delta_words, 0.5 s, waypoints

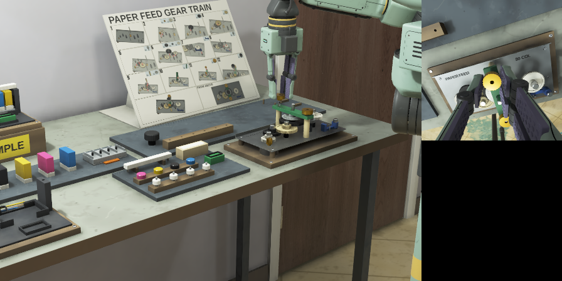R 166 448 1592, 1 100 -1, 92 0 39, 23. Base. Camera 570, 0 34 94, 100 -1 0

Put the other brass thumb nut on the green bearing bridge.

R left 1 down 9 close 23
